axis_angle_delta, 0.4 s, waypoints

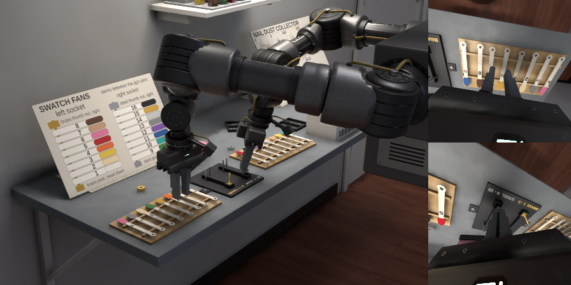R 548 -21 51, 21 15 -97, -58 82 0, 3. L 570 227 59, 0 -1 -100, 13 99 -1, 21. Base. Camera -304 1290 743, 55 -75 -37, -81 -59 0

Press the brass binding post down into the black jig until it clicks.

right position: 0.0 -0.1 0.0; gripper: 0.4
left position: 0.4 4.5 -1.0; rotation: 0.09 0.05 0.99 5.1
base: 0.0 0.0 0.0
